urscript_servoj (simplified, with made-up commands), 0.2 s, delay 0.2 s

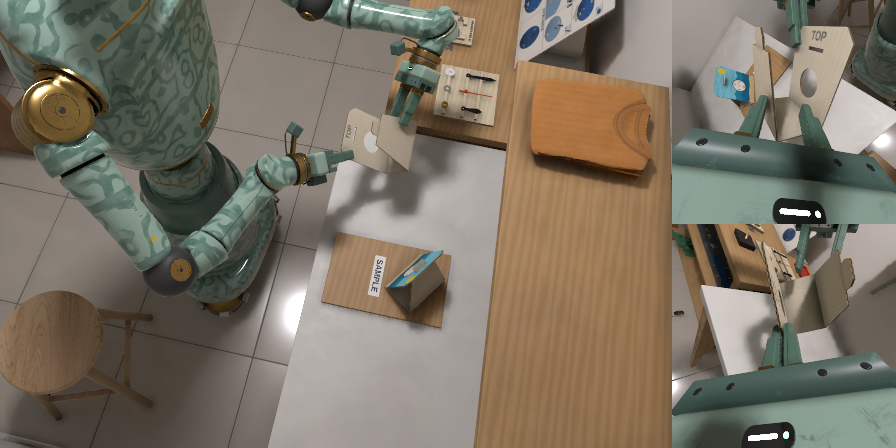R joints 53 30 -91 105 -6 -36 -153, 461 46 934, 60 70 -38, 64 -14 76, 2. L joints 50 16 -14 55 120 -125 -97, 547 158 973, -12 -80 -58, -53 55 -65, 44. Torso joints 396. Base. Camera 626 -577 2029, -11 38 -92, 95 32 2
right: servoj([0.9197, 0.5156, -1.5871, 1.8245, -0.1052, -0.6274, -2.6736])
right: rq_move(249)
left: servoj([0.8667, 0.2822, -0.2383, 0.9553, 2.0883, -2.1742, -1.6973])
left: rq_move(153)
set_torso([0.396])
set_base([0.000, 0.000, 0.0000])

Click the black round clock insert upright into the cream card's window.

right: servoj([0.9122, 0.5149, -1.5806, 1.8212, -0.1147, -0.6278, -2.6685])
right: rq_move(248)
left: servoj([0.8414, 0.3008, -0.2439, 0.9778, 2.0954, -2.1902, -1.6956])
left: rq_move(87)
